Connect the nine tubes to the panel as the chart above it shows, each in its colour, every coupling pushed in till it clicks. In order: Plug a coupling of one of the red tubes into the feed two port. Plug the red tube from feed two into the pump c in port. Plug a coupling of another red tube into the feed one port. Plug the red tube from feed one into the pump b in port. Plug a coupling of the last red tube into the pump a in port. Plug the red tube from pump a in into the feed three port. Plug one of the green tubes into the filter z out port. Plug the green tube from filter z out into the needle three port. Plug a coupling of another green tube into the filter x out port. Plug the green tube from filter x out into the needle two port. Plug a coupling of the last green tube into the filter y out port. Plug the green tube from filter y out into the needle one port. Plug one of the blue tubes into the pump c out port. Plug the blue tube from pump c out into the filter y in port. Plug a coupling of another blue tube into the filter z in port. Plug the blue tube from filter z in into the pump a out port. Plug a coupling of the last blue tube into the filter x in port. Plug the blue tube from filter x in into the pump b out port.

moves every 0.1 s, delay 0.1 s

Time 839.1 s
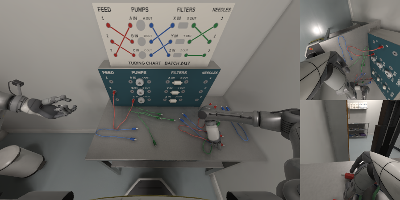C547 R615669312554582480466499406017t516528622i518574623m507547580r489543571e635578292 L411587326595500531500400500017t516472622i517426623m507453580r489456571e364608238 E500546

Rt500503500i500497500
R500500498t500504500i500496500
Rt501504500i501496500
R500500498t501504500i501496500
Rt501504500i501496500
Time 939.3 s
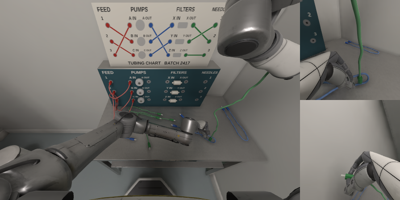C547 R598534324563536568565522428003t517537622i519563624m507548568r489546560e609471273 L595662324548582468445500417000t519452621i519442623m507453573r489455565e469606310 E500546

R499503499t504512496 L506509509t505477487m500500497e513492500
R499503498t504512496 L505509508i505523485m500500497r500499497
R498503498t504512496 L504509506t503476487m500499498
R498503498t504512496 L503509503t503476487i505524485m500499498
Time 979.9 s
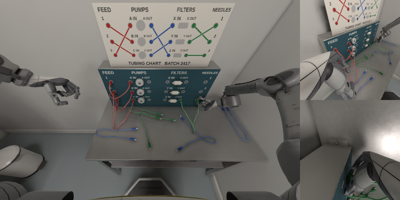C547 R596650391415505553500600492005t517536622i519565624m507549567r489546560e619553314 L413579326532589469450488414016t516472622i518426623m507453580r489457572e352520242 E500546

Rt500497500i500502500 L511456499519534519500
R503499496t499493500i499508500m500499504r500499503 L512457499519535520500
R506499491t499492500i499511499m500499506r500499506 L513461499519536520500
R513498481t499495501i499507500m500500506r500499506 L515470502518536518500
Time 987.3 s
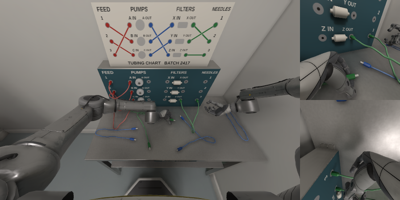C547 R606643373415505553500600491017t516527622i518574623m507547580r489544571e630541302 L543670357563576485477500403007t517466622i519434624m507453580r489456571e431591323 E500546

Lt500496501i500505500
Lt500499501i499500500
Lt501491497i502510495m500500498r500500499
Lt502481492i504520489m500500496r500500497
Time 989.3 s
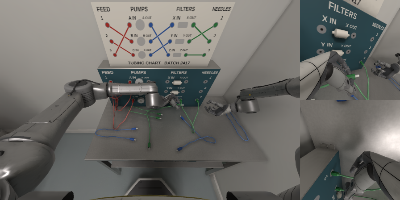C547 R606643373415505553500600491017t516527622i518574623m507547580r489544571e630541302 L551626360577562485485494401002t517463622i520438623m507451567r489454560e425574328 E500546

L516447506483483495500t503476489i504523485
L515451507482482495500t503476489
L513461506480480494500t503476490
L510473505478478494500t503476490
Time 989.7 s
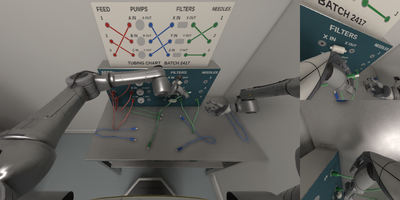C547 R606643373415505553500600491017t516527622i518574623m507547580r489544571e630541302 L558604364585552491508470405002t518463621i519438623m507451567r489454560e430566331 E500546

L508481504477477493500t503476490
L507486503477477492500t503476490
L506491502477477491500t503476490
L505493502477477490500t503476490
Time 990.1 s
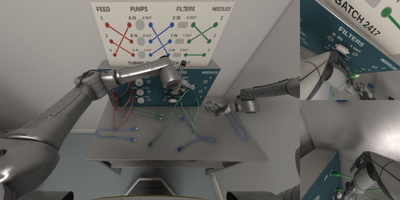C547 R605643373415505553500600491017t516527622i518574623m507547580r489544571e630541302 L562596366591541505531439428002t518463621i519438623m507451567r489454560e439566331 E500546

L503499502479477487500t503476490
L502505502482478484500t503476490
L501511502483478481500t503476490
L500513501484478478500t502478491i504521487
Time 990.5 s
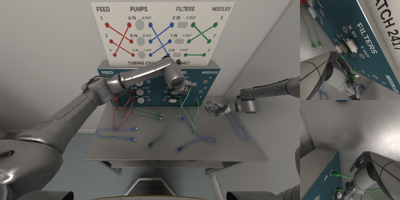C547 R605643373415505553500600491017t516527622i518574623m507547580r489544571e630541302 L564597369593523528533412465002t518463621i519438623m507451567r489454560e444576329 E500546

L500515501485477478500t503477490i505522486
L500514502486478478500t502478491i504521487e503530488
L500512505487480481500t502477491i504522486e503519492
L501509509489484484500t502478491i504521487e504509496
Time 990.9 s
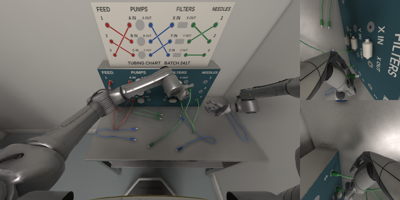C547 R605643373415505553500600491017t516527622i518574623m507547580r489544571e630541302 L564602371586506551513401489002t518463621i519438623m507451567r489454560e444587325 E500546

L500506516492490489500t502481493i504519489e504498501
L499502521496495494500t501484494i502516491r500499500e504493503
L498500519t502481493i504518490
L498499512t502483494i501517491
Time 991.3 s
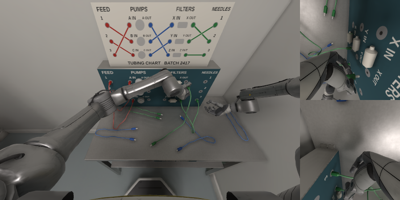C547 R605643373415505553500600491017t516527622i518574623m507547580r489544571e630541302 L564604379579500562500400500002t517463622i525439623m507451567r489453560e445588325 E500546

L498498505t501488496i497511494
L499498501t501489496
Lt501488496
Lt501488496
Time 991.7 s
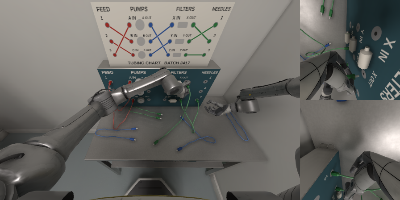C547 R605643373415505553500600491017t516527622i518574623m507547580r489544571e630541302 L564604382579500562500400500003t517464622i519438624m507451567r489453560e445587325 E500546

Lt501488496
Lt501488496
Lt501488496
Lt501488496
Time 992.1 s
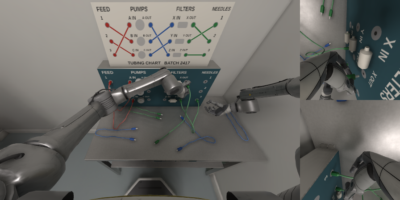C547 R605643373415505553500600491017t516527622i518574623m507547580r489544571e630541302 L564604382579500562500400500003t517463622i519437624m507451567r489453560e446587325 E500546

Lt501488496r500501500
Lt501488496
Lt501488496
Lt501488497
Lt501488497
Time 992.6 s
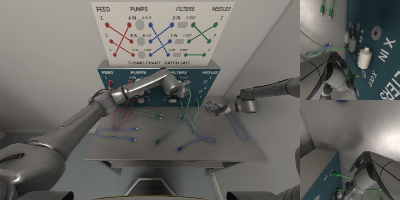C547 R605643373415505553500600491017t516527622i518574623m507547580r489544571e630541302 L564604382579500562500400500003t517463622i519437624m507451567r489454560e446587325 E500546

Lt501488496
Lt501488496
hold
hold
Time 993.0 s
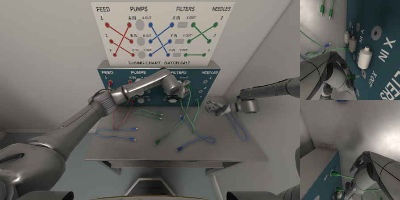C547 R605643373415505553500600491017t516527622i518574623m507547580r489544571e630541302 L564604382579500562500400500003t517464622i519438624m507451567r489454560e446587325 E500546

L498499501497500500500
L498498505495500500500
L498498507494501500500
L498498508494502500500
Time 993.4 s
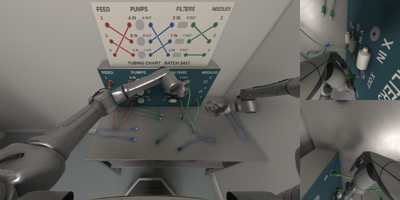C547 R605643373415505553500600491017t516527622i518574623m507547580r489544571e630541302 L564604383579503561500400504003t517464622i519438624m507451567r489454560e446586325 E500546

L498498507496501500500
L498498505
L499499503
L499499503
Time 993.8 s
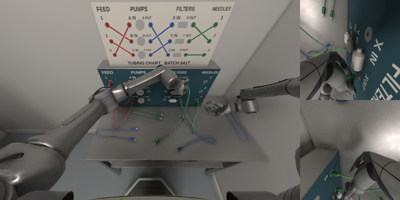C547 R605643373415505553500600491017t516527622i518574623m507547580r489544571e630541302 L564604386580506560500400509003t517464622i519437624m507451567r489454560e447584326 E500546

hold
hold
Lt501486495i502515492m500500501
Lt502483494i503517491
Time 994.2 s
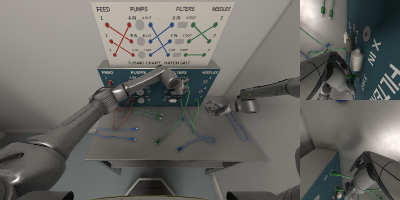C547 R605643373415505553500600491017t516527622i518574623m507547580r489544571e630541302 L564604387580506560500400509003t517463622i519437624m507451567r489454560e447584326 E500546

Lt502480492i504519489
Lt502478491i504522487
L499499502t502476490i505524486
L499499504t502479491i504522487
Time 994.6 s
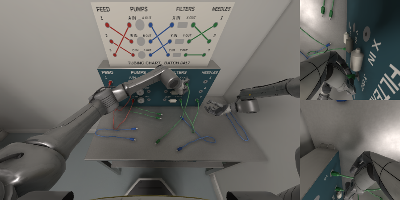C547 R605643373415505553500600491017t516527622i518574623m507547580r489544571e630541302 L564604387580506560500400509002t518463622i520438624m507451568r489454560e447584326 E500546

L498498507t502476490i504524485
L498499509t503475489i505525484
L498499509t502475489
L498499510t502475489
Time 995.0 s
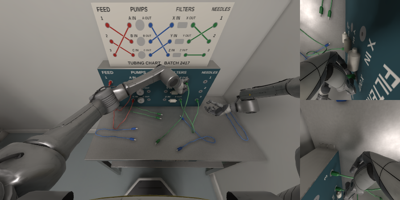C546 R605642374415504553500600492017t516527622i518574623m507547580r489544571e630541303 L564604390580506560500400509002t518463621i519438624m507451568r489454560e448584327 E500546

Lt502475490
L498499504t502475490
L498499499t502475490
L498499495t502475490
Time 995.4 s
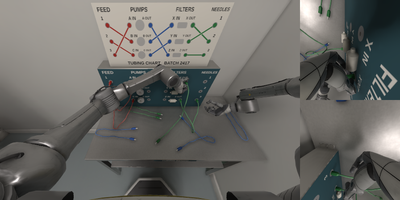C546 R605642374415504553500600492017t516527622i518574623m507547580r489544571e630541303 L564604391580506560500400509002t518463621i519438623m507451568r489454560e448584327 E500546

L498499495t502475489
Lt502477491i504522487m500500499
Lt503476489i505523485
Lt503475489i505525484
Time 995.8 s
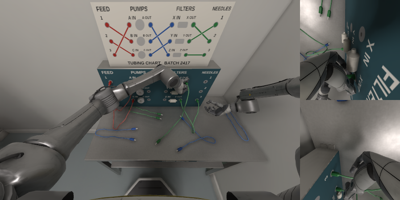C547 R605643373415505553500600491017t516527622i518574623m507547580r489544571e630541302 L563604389580506560500400509002t517463622i520438624m507451567r489454560e448584326 E500546

R498497497500499500500 Lt503475489i505524485m500500501
R493495491503496498500 Lt501484493i503516490m500501504r500501503
R487491483508492496500 Lt499499498i500500497m499500507r500502508
R478484470514486494500 Lt498509500i498489499m499501510r500501508
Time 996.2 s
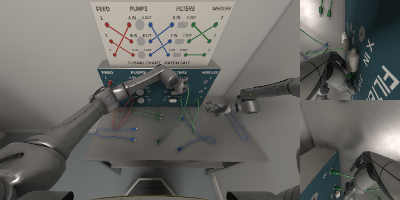C547 R603641369413504548503600497017t516527622i518574623m507547580r489544571e632539300 L563604389580506560500400509003t517463622i521437624m507452571r489455563e448584326 E500546

R471479461518481492500 Lt498510501i497488500m500501508r500501507
R466479458521478491500 Lt499509501i498490501m500500502r500501507
R464483460523476491500 L498499497t499503501i499497501m500500502r501501506
R463488465523476491500 L497499496m500500502
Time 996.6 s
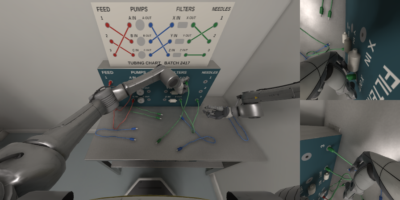C547 R592634355404505526511597523017t516527622i518574623m507547580r489544571e637532292 L563604389580506560500400509018t516473622i517425623m507453578r489457572e448584326 E500546

R462491469523475490500 L493499491t500499500i500501500
R462494472523476490500 L486499480501500500500
R462495473523476490500e500499500 L478498470503502501500r500500498
R461496475523476490500e494497509 L473496461508506504500r499500497
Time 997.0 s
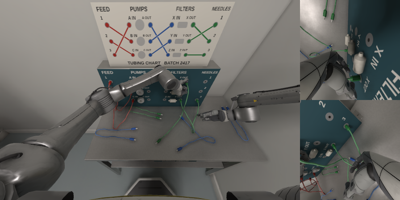C547 R574632339402517491508578562017t516527622i518574623m507547580r489544571e640530286 L558604381580505560501400507017t516472622i517426624m507453580r490457574e440586326 E500546

R461498477522476490500e490496515 L469494459513511508500
R461501478522476490500e488498518 L465496462519516511500r500500499
R461502479523476491500e488499518 L462498467523519514500
R461503480523476491500e486501520 L459503473524521515500
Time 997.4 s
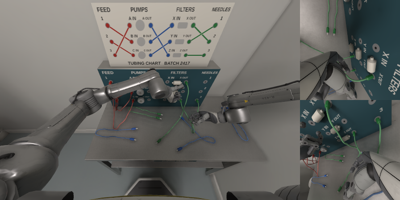C547 R561633330411535470494557582017t516527622i518574623m507547580r489544571e637529290 L547603367588504546513402485017t516472622i517426624m507453580r489457571e427585325 E500546

R461505482523477490500e484502522 L457508479524522516500
R460506484523477490500e482505524 L456512485524522516500
R460509485523476490500e481509525 L456516488524522516500
R460513488523476490500e479515527 L458519490524523515500
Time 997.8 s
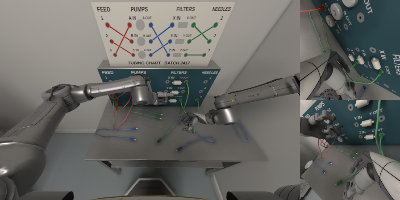C547 R545636323431559458470530591017t516527622i518574623m507547580r489544571e632529299 L530607358597514521523418447017t516472622i517426624m507453580r489457571e407576322 E500546

R461518492523477491500e479522527 L460520492523523515500
R461523496522477491500 L462521495523522516500
R465528500521479491500 L466522497523522516500e482467495
R473531501516484494500 L472520498522523516500
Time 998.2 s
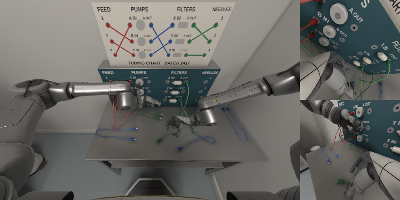C547 R530646320455580461442508581017t516527622i518574623m507547580r489544571e623537309 L514617354594533498517447417017t516472622i517426624m507453580r489457571e392566317 E500546

R482532501511490496500 L478517500522523516500
R492526500506495498500 L484514501522523515500
R498518499 L488512501522523515500
R501508499 L489510501521523515500
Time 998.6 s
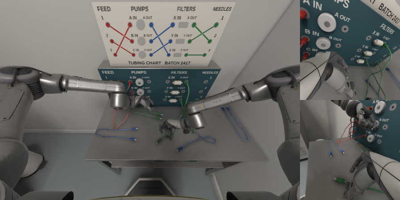C547 R524658321465587466432501573017t516527622i518574623m507547580r489544571e617550315 L505625354581556482494478403017t516472622i517426624m507453580r489457571e390552317 E500546

L491509500518521514500
L493506500514515511500
L495504500509510507500
L497502499504505503500
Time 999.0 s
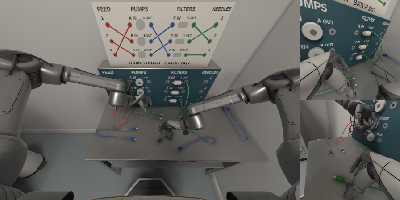C547 R524660321464587467432500573017t516527622i518574623m507547580r489544571e617553315 L500630355564574479471498404017t516472622i517426624m507453580r489457571e394541320 E500546

hold
hold
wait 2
L501499499
R500500499
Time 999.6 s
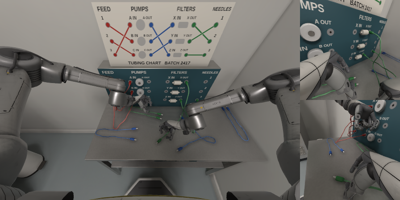C547 R524659321464587467432500574017t516527622i518574623m507547580r489544571e618553315 L500630355562575479468500405017t516472622i517426624m507453580r489457571e396540320 E500546

L501499498
hold
R500499499
hold
R499500498
R495502496499500501500
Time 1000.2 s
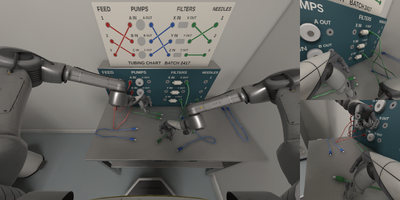C547 R524660321464587467432500574017t516527622i518574623m507547580r489544571e618553314 L501630354562575479468500405017t516472622i517426624m507453580r489457571e396540320 E500546

R490505493498500503500
R485509490497500504500
R483512488496500504500
R487514491497500504500
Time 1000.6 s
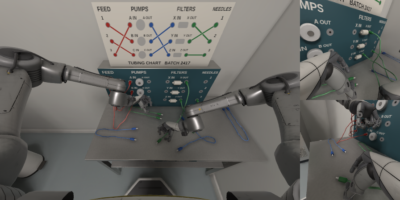C547 R520662319461585464432500573017t516527622i518574623m507547580r489544571e617558315 L501630354562575479468500405017t516472622i517426624m507453580r489457571e396540320 E500546

R492515495
R497514497499500501500
R499511499
R500508499
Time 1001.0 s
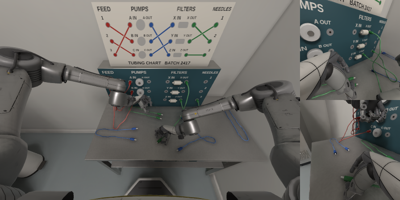C547 R517668316459582461432500573017t516527622i518574623m507547580r489544571e615566315 L501630354562575479468500405017t516472622i517426624m507453580r489457571e396540320 E500546

R501506499
hold
hold
R500501500
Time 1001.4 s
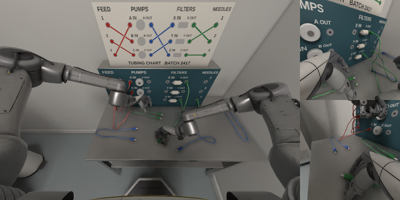C547 R517670316458582461432500573017t516528622i518574623m507547580r489544571e614567315 L501630354562575479468500405017t516472622i517426624m507453580r489457571e396540321 E500546

hold
Rt500502500i500499500
Rt501504500i500496500
R501501499
R502501499t500504501i500496501
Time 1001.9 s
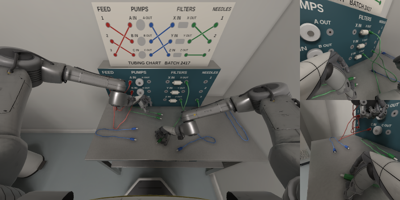C547 R517671316458582461432500573012t516531622i518571623m507547580r489544571e614567315 L501630355562575479468500405017t516472622i517426624m507453580r489457571e396540321 E500546

Rt500504501i500496501
Rt500504501i500496501
Rt501505500i501495500
Rt501505500i501495500
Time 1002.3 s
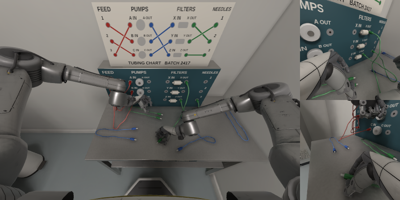C547 R517670316458582461432500573005t517536622i518567624m507547580r489544571e614567315 L501630355562575479468500405017t516472622i517426624m507453580r489457571e396540321 E500546

Rt501505500i501495500
Rt501506498i501494497m500500499r500500499
Rt502516494i503484492m500500497r500500497
Rt503525489i505476486m500500496
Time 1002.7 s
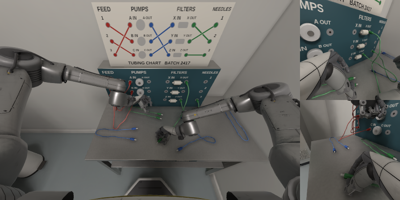C547 R517671316458582461432500573002t518538622i520564623m507547579r489544570e614567315 L501630354562575479468500405017t516472622i517426624m507453580r489457571e396540320 E500546

Rt503526489i504476485r500500497
Rt503525489m500500497r500500497
Rt503525489m500500497r500500497
Rt503525489m500500497r500500497
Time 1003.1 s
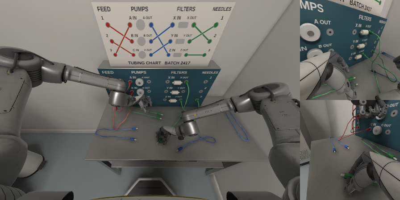C547 R517671316458582461432500573000t518539621i519563623m507547575r489544567e614567315 L501630354562575479468500405017t516472622i517426624m507453580r489457571e396540320 E500546

Rt503524489m500500497r500501497
Rt503524489i505477487m500500497r500501497
R500499498t503524489m500500497r500501497
R500496498t503524489m500500497
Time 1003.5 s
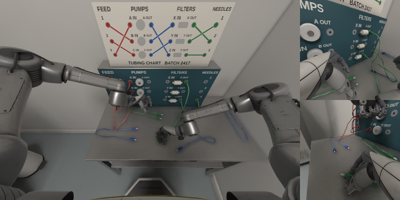C547 R517671316459582461432500573000t518539621i519564623m507547570r489545562e614567315 L501630354562575479468500405017t516472622i517426624m507453580r489457571e396540320 E500546

R500490499500500501500t502521491i504479488m500501498r500501498
R501478500498501502500t501516494i503484492m500501498r500501498
R503470500497503504500t501511497i502488495m500501498r500501498
R507465501495508506500t501512496m500501499r500501499
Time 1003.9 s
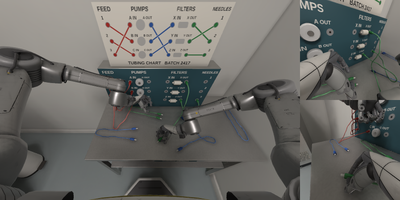C547 R518665316457581460433500574001t518538622i519564623m507548568r489546560e616564315 L501630354562575479468500405017t516472622i517426624m507453580r489457571e396540320 E500546

R514466502495514507500t501515494i503485492r500501500
R520472503495521507500t502518492i504482490
R524479503496526507500t502521491i504479488e554535431
R527483504497528506500t503523490i505478487
